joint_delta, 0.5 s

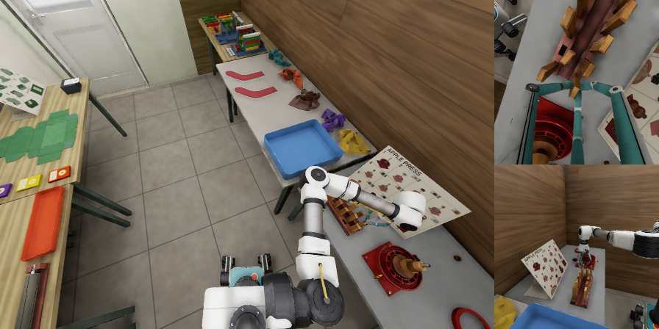R joints 92 7 93 114 94 89 128, 323 -641 99, 0 0 -100, 35 -94 0, 6, tips 0 -13 199, 5 6 197, -4 6 197. Torso joints 293. Base. Camera 118 -11 1047, 52 -1 -85, -3 -100 0

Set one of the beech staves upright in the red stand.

R570502393493397561501494t500512496i493493496m508492496 B500500500
